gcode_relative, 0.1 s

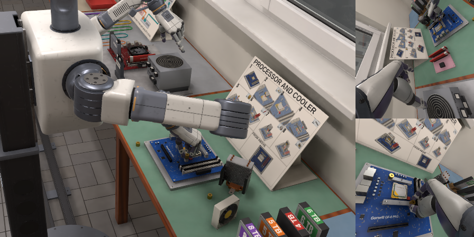R 410 -106 50, 0 0 -100, 91 -42 0, 2, tips 14 34 124, 16 58 125, 7 44 69, -10 40 61, -21 40 55. L 519 319 242, 32 12 -94, -34 94 0, 65, tips 15 7 124, 15 -101 125, 6 -44 74, -10 -40 66, -21 -39 60. Camera -166 -1168 1008, 37 74 -56, 92 -39 8

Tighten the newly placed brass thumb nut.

T1 G91 G1 X0.0 Y0.0 Z0.0 A0.0 B0.0 C-10.8 S0.0
T2 G91 G1 X0.0 Y0.0 Z0.0 A0.0 B0.0 C0.0 S64.4
